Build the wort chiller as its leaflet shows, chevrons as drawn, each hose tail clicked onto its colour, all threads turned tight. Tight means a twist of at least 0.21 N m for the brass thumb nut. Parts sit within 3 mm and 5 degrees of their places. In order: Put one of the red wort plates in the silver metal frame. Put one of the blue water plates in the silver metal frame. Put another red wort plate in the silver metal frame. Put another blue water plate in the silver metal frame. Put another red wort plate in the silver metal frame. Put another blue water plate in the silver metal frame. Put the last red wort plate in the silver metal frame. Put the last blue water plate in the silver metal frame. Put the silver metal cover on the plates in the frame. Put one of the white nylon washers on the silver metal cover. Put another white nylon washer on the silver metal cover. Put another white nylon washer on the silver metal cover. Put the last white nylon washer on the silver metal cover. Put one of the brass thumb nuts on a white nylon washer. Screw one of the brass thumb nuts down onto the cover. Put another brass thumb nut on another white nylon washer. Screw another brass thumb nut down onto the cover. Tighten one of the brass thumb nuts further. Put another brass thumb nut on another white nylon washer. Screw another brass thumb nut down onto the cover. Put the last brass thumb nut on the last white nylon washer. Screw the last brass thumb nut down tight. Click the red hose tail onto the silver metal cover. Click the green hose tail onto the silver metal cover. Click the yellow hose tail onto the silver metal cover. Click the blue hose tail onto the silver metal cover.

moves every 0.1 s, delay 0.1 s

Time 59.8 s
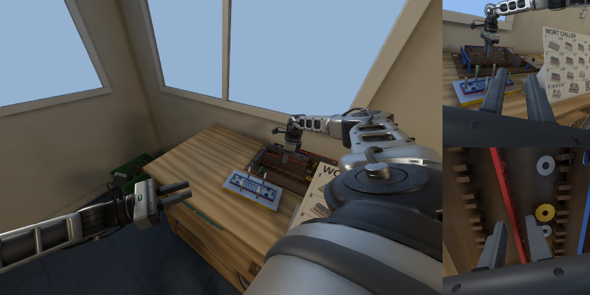C536 R583626393500600500547500588025e587544326 L480584317592500540540500408025e401546241

R500499500 L500499500
R500494500
R500485500
R500472500
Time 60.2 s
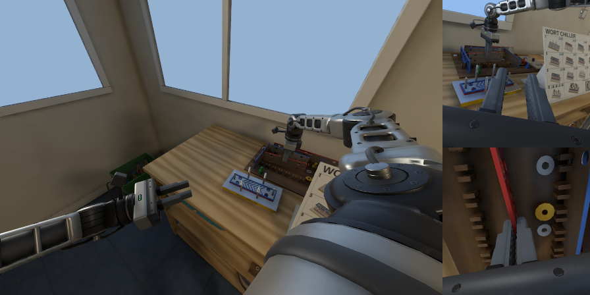C536 R583625393500600500547500588004e587544326 L480584317592500540540500408025e401545241

R500462499500499500500
R496457496500493500500
R492459493500485500500
R488472488500475500500
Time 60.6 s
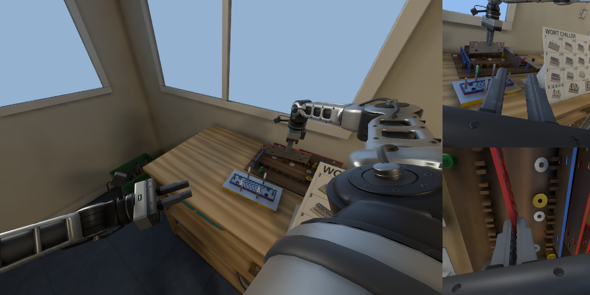C536 R582609392500600500540500592004e592539323 L480584317592500540540500408025e401545241

R485485484500467500500
R483492482500464500500
R482493482499464500500
R482493483499464500500
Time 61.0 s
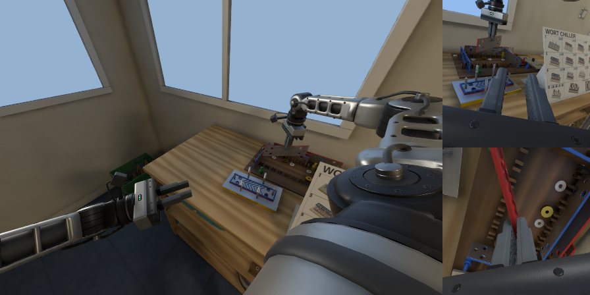C536 R576602385500600501493499600004e597534318 L480584317592500540540500408025e401545241

R483493483500464500500
R483493482500464501500
R483493482499464500500
R483494482499464500500
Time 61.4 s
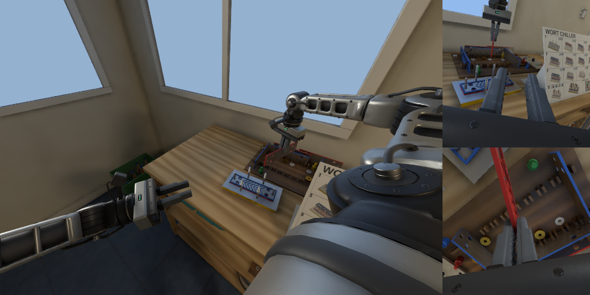C536 R568599377500600501443500582004e600531314 L480584317592500540540500408025e401545241

R483494483500464500500e505499494
R483493483500464500500e504501495
R482492483500464500500
R483493482500464500500
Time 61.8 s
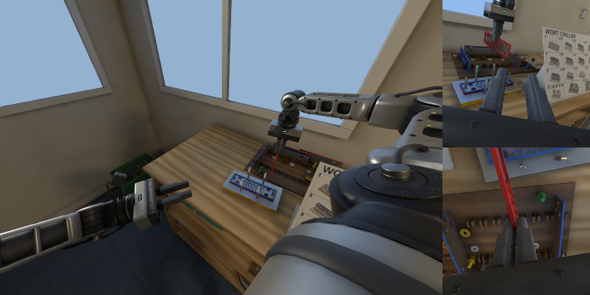C536 R561596370500600501409500541004e601530312 L480584317592500540540500408025e401545241

R483493482499464500500
R483493482499464500500
R482493482500464500500
R483494482500464500500
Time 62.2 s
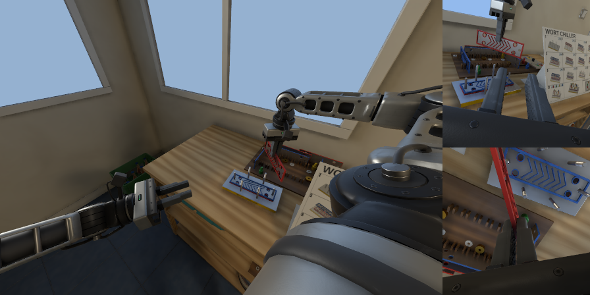C536 R553593362500600500401500488004e602529310 L480584317592500540540500408025e401545241

R483493483500464500500
R483493483499464500500
R483493482499463500500
R483493482500463500500
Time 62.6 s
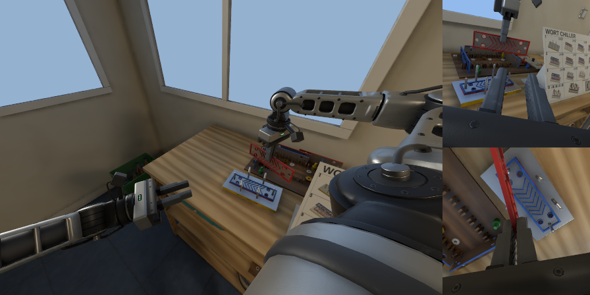C536 R546591355500600500421500438004e602529310 L480584317592500540540500408025e401545241

R482493482500464500500
R482493483500464501500
R483493483499464500500 L501501500
R483493482499464500500 L507501503
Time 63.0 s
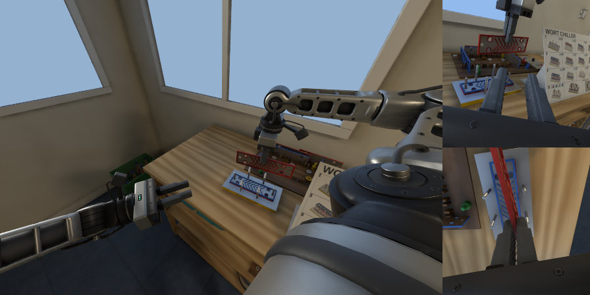C536 R538588347500600501465501406004e601529311 L480584317592500540540500408025e401545241

R482493482500464500500 L515502506
R483493483500464500500 L527504512
R483494483500466500500 L536506516
R483495485500473500500 L539505517
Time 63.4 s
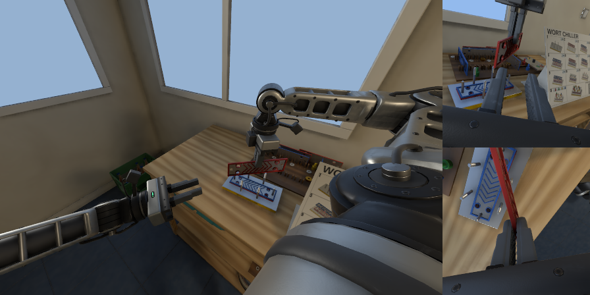C536 R531585340500600501518500402004e599531315 L489585320592500540540500408025e405547244

R483497487500482500500 L537503516
R487498492499491500500 L530501513
R493499496 L522501510
R497500499 L514500506
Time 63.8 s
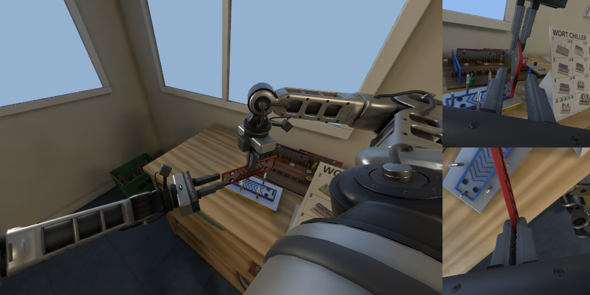C536 R525584335500600500540500409004e595534319 L503586326592500540540500408025e415552252

L508500503499500500475
L504500502
L501500501500500500500
hold
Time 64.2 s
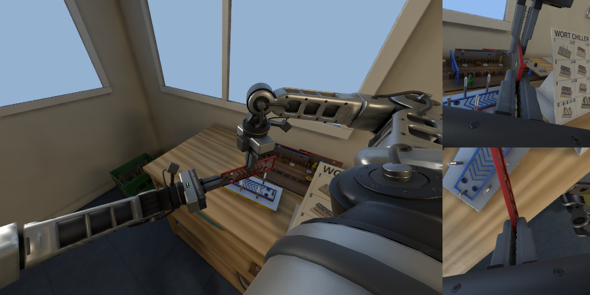C536 R525584335500600500540500408004e595534320 L507586328592500540540500408004e418552255

hold
hold
R500500500500499500540
R500500500500500500540
R500500499500500500540
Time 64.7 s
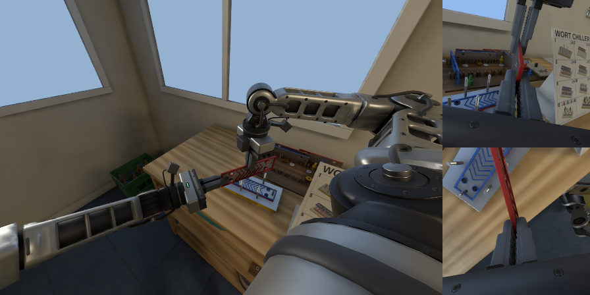C536 R524584335500600500540500408019e595534320 L507586328592500540540500408005e418552254

R500500499500500500540
R500500500500500500532
hold
L500499500495500497500
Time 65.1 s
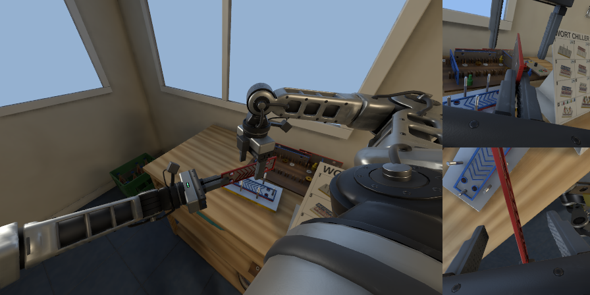C536 R524584335500600500540500408076e595534320 L507586328592500540540500408005e418552255

R500501500 L500499500484500493500
R500502500 L500500500471500487500
L500500500459500482500
L500500500451500478500
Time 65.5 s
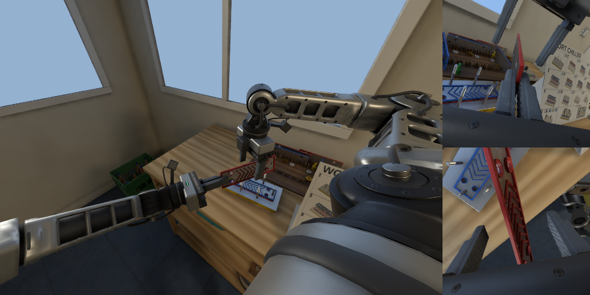C536 R524584335500600500540500408076e595534320 L507586328592500540537466414005e419550256

L500499500449500477500e504489504
L500500500449500478500
L500500500451501479500e504492503
L500499500459501482500e501499501
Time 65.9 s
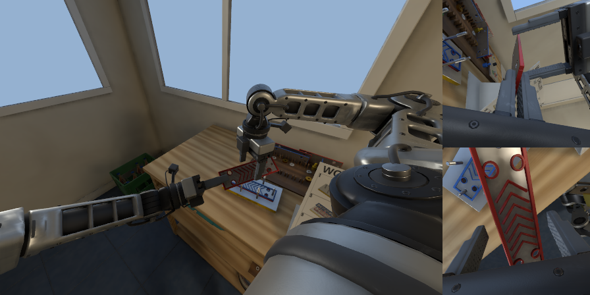C536 R524584335500600500540500408076e595534320 L507586328592500540516408464005e421545258

L500500500471500487500
L500500500484500493500
L500500500493500497500
hold
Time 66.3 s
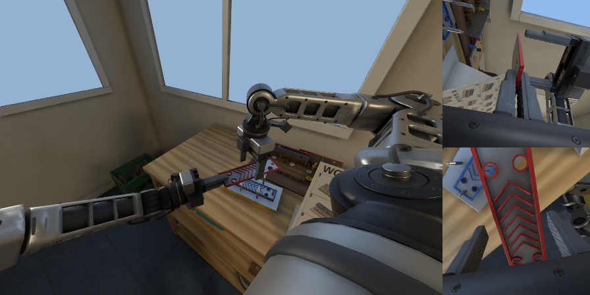C536 R524584335500600500540500408076e595534320 L507586328592501539501400500005e422544258

hold
R500502499
R501505499
R502506499
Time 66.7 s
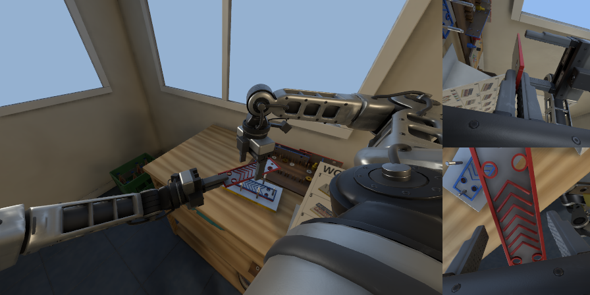C536 R524585335500600500540500408076e595534320 L506586328592501540500400501005e422544258

R502505498500501500460
R501503499500501501460
R500501500500500501460
R500500500500500500490 L500499500
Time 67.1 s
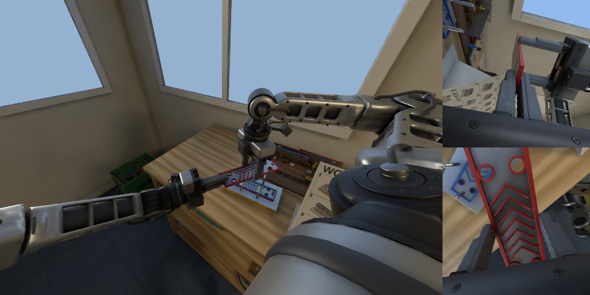C536 R525587334500600500539500408057e596534319 L506586328592501540501400501005e422544258

R500500500500500500490 L500499499501500499520
R500500500500500500490
hold
hold
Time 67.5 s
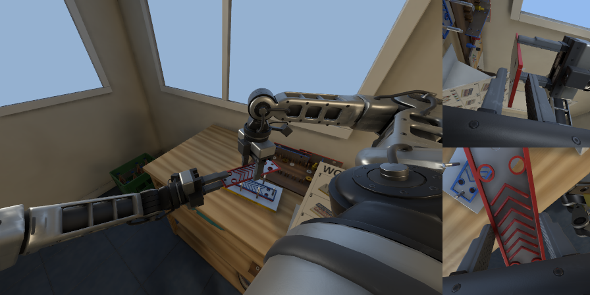C536 R525587334500600500539500408057e596534319 L507586328592500540500400500025e422544258

hold
R505500502 L495500498
R510502506500502500500 L489499495
R516510515500512500500 L479498491
R518520523500523500500 L470497487
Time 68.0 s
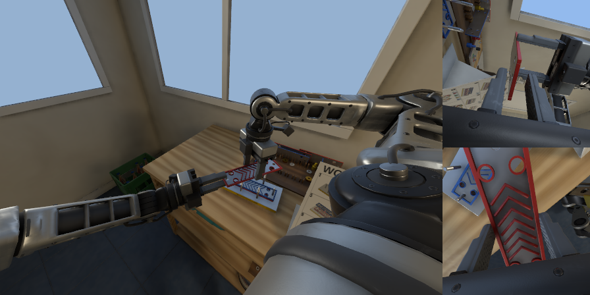C536 R527587336500600500538500408057e597532317 L504586327592500540500400500025e420543257

R515528528500532500500 L463497484
R511533529501538500500 L462497483
R508535530501540500500 L466497486
R507535529500539500500 L473497488
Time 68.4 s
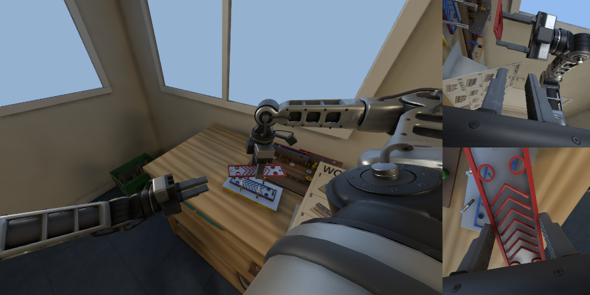C536 R534598347500600500495500400057e598532316 L490584321592500540500400500025e410539251

R506532523500530500500 L481498491
R504526515501520500500 L488499494
R501517507501510500500
R500509502
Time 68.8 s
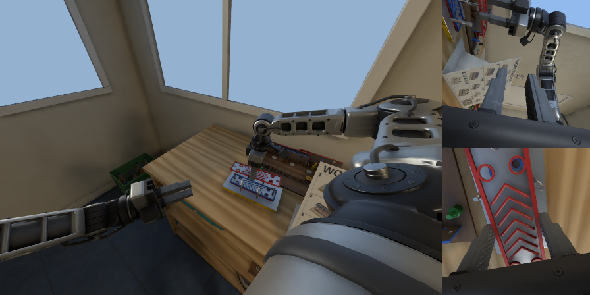C536 R536612356500600500452500412057e595536319 L481584316592500540500400500025e405536246

R500504500 L500500500
hold
hold
hold
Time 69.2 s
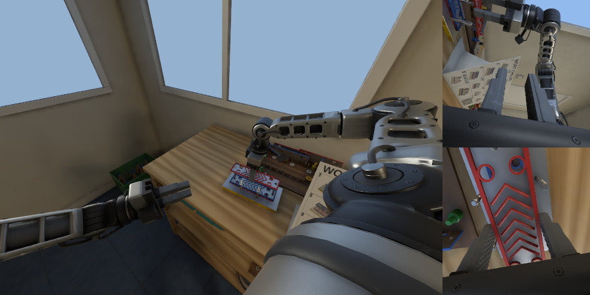C536 R536615357500600500450500414057e594537320 L480583316592500540500400500025e405536246

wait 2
R499499500
hold
R500499500
hold
R500499500
R500500500
R500502501
R501505500499501499500
R501510500
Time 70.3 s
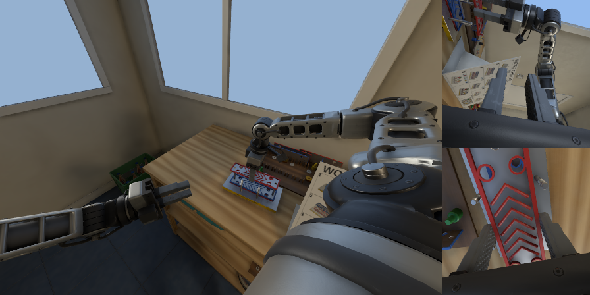C536 R536615357500600500450500414057e594537320 L480583316592500540500400500025e405536246

R501513500500500500500
R500513500
R500514500500499500500
R500520500
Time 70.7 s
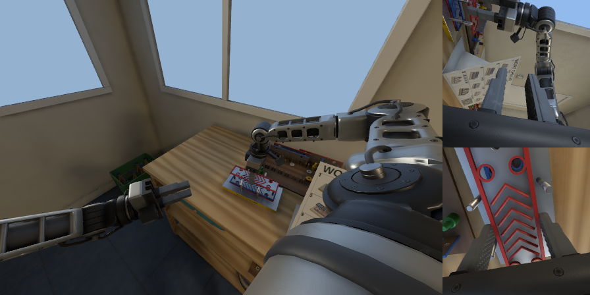C536 R536620357500600500449500414057e593538321 L480583316592500540500400500025e405536246

R500525500
R500522500
R500514500
R500507500 L500500500
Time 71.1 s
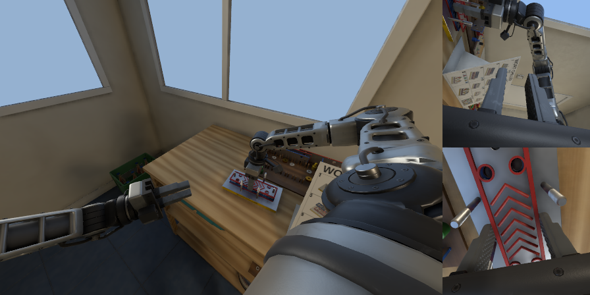C536 R536629357500600499450499413057e591542323 L480583316592500540500400500025e405536246

R500503500
R500501500
hold
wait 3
Re500496502
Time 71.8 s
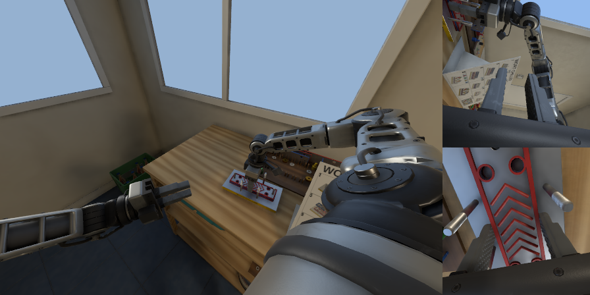C536 R537631357500600500450500414057e590543323 L480583316592500540500400500025e405536246

hold
hold
Re499496502
hold
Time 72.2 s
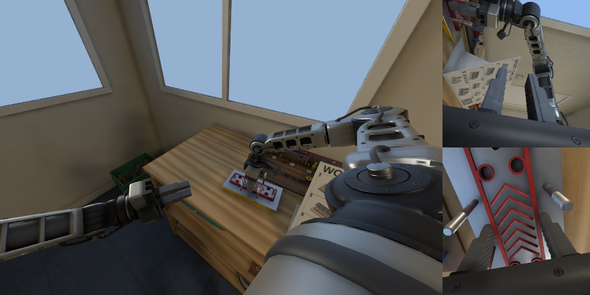C536 R536631357500600500450500413057e590542324 L481583316592500540500400500025e405536246

Re499496503
hold
Re499497502
Re499496503
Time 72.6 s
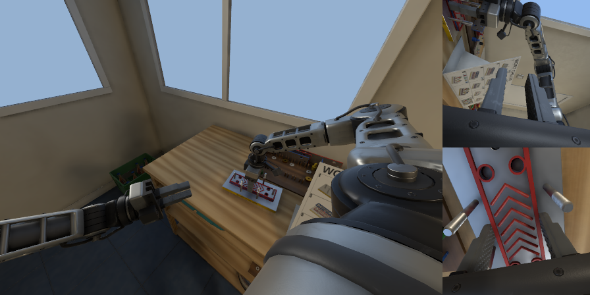C536 R537631357500600500450500414057e590540324 L481584316592500540500400500025e405536246

hold
hold
hold
hold
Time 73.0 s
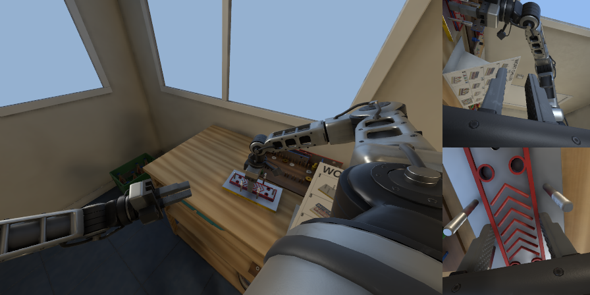C536 R537631357500600500450500413057e589539325 L480584316592500540500400500025e405536246

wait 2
R500501500500500500511 L500500500506500503500
L500500500514500506500
R500495500 L500500500526500511500
R500485500 L500500500536500516500
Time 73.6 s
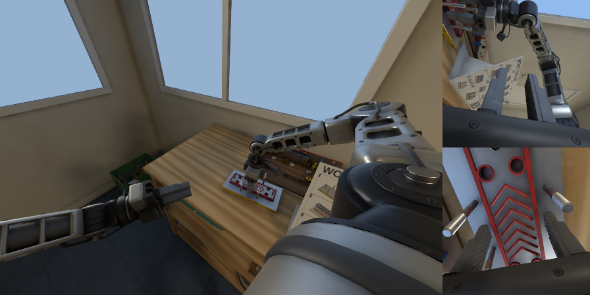C536 R537632357500600500450500413068e589540325 L480584316592500540506401485025e405537246

R500471500500500501500 L500500500542500518500
R502462501500499501474 L500501500545499519500
R514462503500493500500 L500500500546499520500
R528468505499486500500 L500500500546500520500
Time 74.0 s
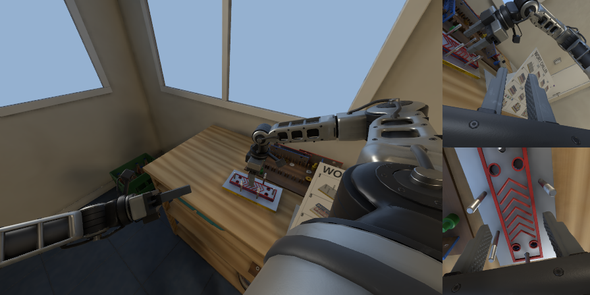C536 R537619357499600500452500412051e593537321 L481584317592500540530434431025e403541243

R543480508499478500500 L500500500541500518500
R553491510500472500500 L500500500535500515500
R556496511500470500500 L500500500525500510500e499502498
R556497511500470500500 L500500500515500506500
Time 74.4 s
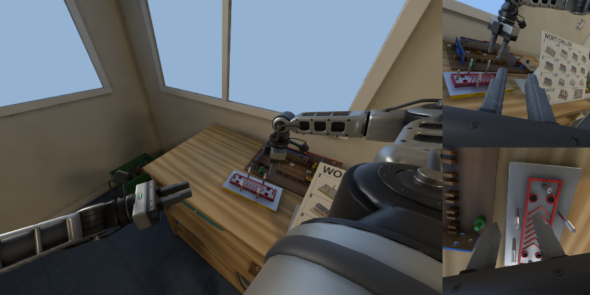C536 R557611361499600499484499401042e602535311 L480584317592500540540490409025e401546240

R557497512500469499500e512499481 L500500500507500503500
R557497512501469499500e510501484
R556497511500470500500e507501487
R557497510500470500500e505500491
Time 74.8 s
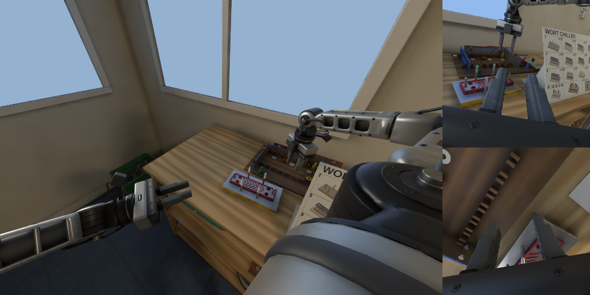C536 R581610366500600500528500404042e607534303 L480584317592500540540500408025e401546240

R557497511500469500500e502501496
R556496511500469499500e500501500
R550496510500472499500e498502504
R542497508501477500500
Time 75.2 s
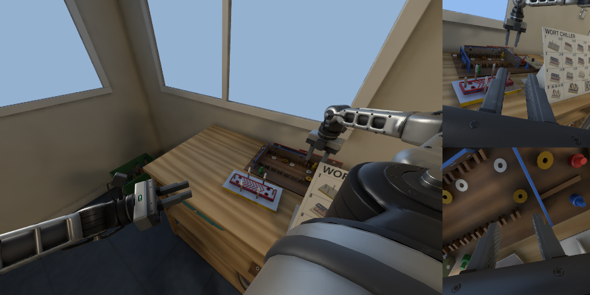C536 R605608370500600499566500425042e608535301 L480584316592500540540500408025e401546240

R530498506501483500500
R518499504500489499500
R508500502500495499500
R503500501
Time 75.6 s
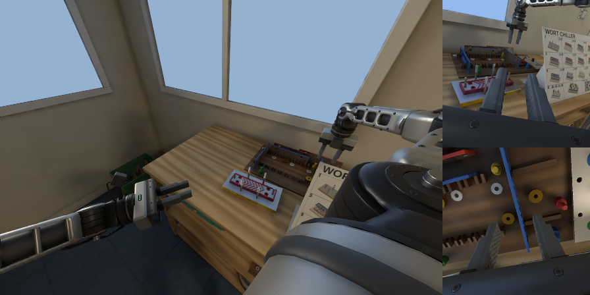C536 R616607372500600500581500441042e607535303 L480584316592500540540500408025e401546240

hold
R500500500500500500500
hold
R500501500500500500483
R499504500
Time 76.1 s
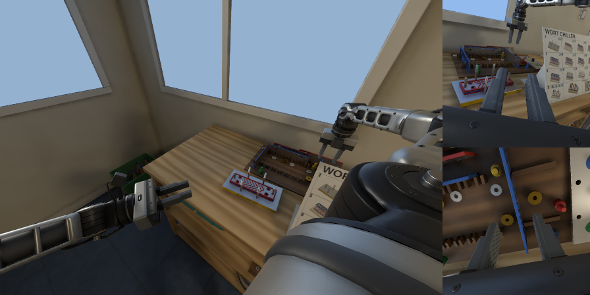C536 R617607372500600500581500442042e607535303 L480584316592500540540500408025e401546240

R499510500
R498521499
R498529499
R499531498
